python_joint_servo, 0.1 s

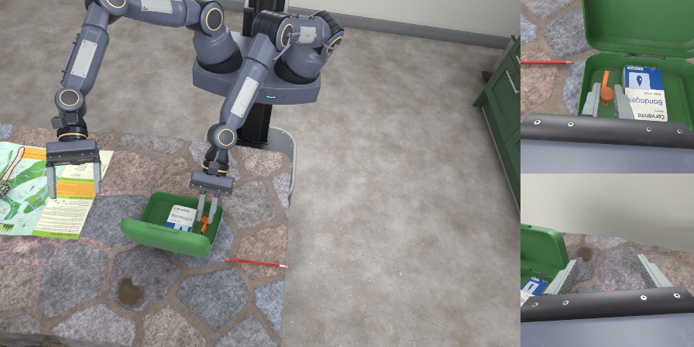R joints 37 53 30 60 28 19 99, 767 -382 176, 87 27 -41, 29 -96 0, 88. L joints -39 77 -28 61 137 -14 65, 721 -82 56, 74 -8 -67, -11 -99 0, 19. Torso joints 469. Camera 1293 26 1010, -62 2 -79, -9 99 10
right.servo_j([0.647, 0.928, 0.529, 1.047, 0.486, 0.331, 1.721])
right.gripper.move(0.088)
left.servo_j([-0.683, 1.337, -0.488, 1.061, 2.397, -0.250, 1.127])
left.gripper.move(0.019)
torso.move(0.469)

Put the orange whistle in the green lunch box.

left.servo_j([-0.680, 1.349, -0.492, 1.055, 2.395, -0.243, 1.134])
left.gripper.move(0.009)
